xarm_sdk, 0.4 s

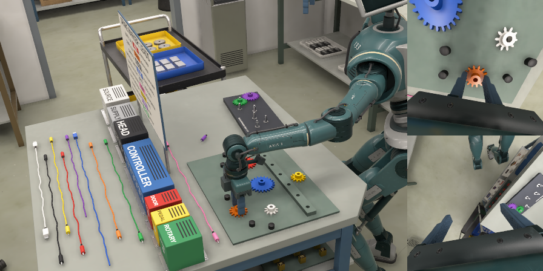R 355 -218 351, 0 0 -100, 0 100 0, 110. L 356 705 29, 0 0 -100, -65 76 0, 36. Base. Camera -63 1774 986, 37 -77 -52, -92 -38 -8
right.set_servo_cartesian([355.0, -218.1, 351.3, 180.0, 0.0, 180.0])
right.set_gripper_position(850)
left.set_servo_cartesian([356.0, 704.8, 29.3, -179.8, 0.0, -139.3])
left.set_gripper_position(277)
base.move(0.0, 0.0, 0.0)

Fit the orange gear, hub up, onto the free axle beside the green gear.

right.set_servo_cartesian([354.9, -218.2, 351.4, 180.0, 0.0, 180.0])
left.set_servo_cartesian([356.0, 704.8, 24.9, -179.8, 0.1, -139.3])
left.set_gripper_position(0)
